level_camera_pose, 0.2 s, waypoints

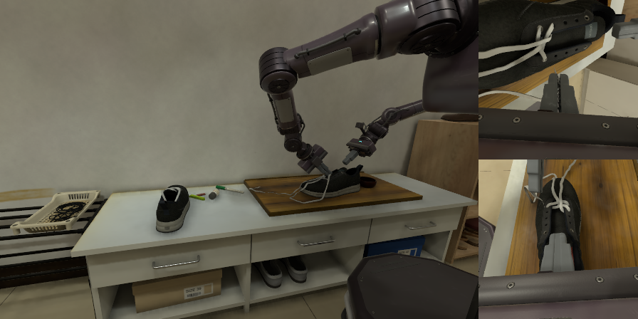R 479 253 972, -72 64 -26, -34 0 94, 0. L 370 281 894, 76 63 12, 63 -77 7, 2. Base. Camera 808, 1 25 97, 100 -2 0
R620563493428564474466500594000 L593570473576563512563423507002 B500500500

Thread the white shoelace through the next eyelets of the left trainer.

R620563493428564474466500594001 L594570474572568515567427509003
